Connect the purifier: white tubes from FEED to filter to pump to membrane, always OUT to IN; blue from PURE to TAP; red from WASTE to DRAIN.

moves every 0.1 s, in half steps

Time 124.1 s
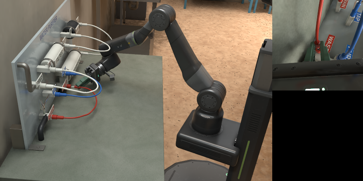C531 R438714601433533434498410456012e537625612

R490498502
R492498501
hold
R497500499
hold
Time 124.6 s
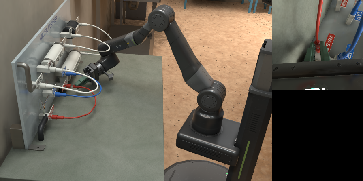C531 R437713602433533434499410456012e536626612

hold
R493500499
R487500499500502500500
R485500500
R485500500500504500500
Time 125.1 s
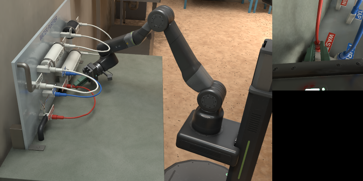C531 R436713602433533434499410456012e535626612

R482500499501506502500
R478500498
R473500498500506504500
R473500498500508504500
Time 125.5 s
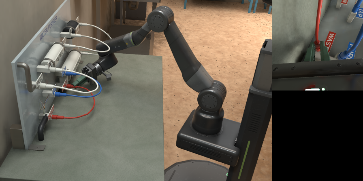C531 R435713602431533435499410456012e534627612

R476500499
hold
hold
R484500498501504502500
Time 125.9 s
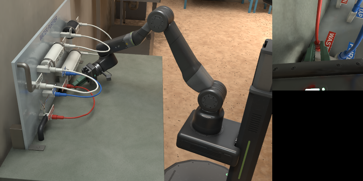C531 R435713602431533435498410457012e534627612

R491500499500502500500
R497498499500500500500
R502498499500498500500
R506498498
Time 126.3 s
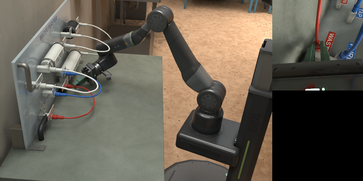C531 R435713602432533434498410457012e535627612

hold
R506498498
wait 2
R506498498500500500518
R504498498
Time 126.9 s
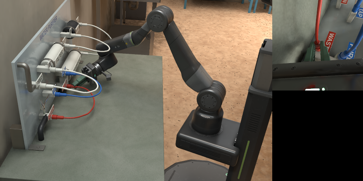C531 R435713602432533435498410456012e535626612

hold
R504498498500498500500
hold
hold
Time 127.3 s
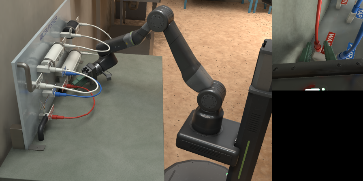C531 R435713601432533434498410456030e535626612

hold
hold
R510494509
R523490519
R547486530506500500500
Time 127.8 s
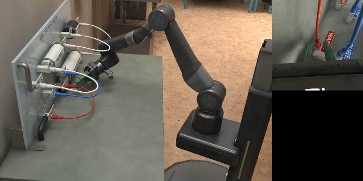C531 R438712604432533435498410456030e536625613

R572484537514498498500
R596486532527496497500
R611494521540494496540
R614492509547494493500
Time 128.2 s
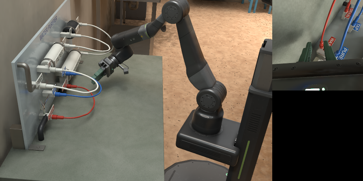C531 R459710610435549442498423436030e551615610

R612486499549494488500
R606478490551494483500
R600470486553496482500
R593462483551498481500
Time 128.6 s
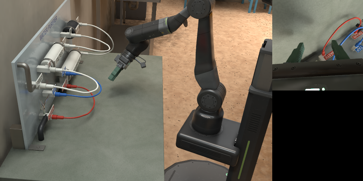C531 R482705608444574464493452413070e574603595

R586458482548498480500
R577454481547496483500
R570452481546496485500
R558454484540496487500
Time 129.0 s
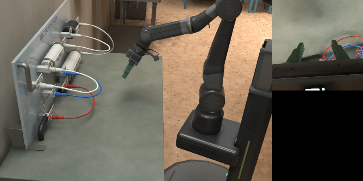C531 R498695604454588491492485401070e600600584

R545462488531494491500
R529474492522496495500
R517484495514498498500
R509492496
